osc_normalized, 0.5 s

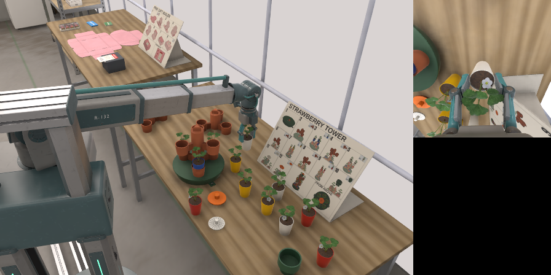R 335 -729 807, 0 0 -100, 34 -94 0, 49. Base. Camera -874 -339 1729, 79 -14 -59, -18 -98 -2

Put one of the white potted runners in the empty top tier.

[0.021, 0.250, 0.620, 0.000, 0.000, 0.000, 0.06, 0.000, 0.000, 0.000]
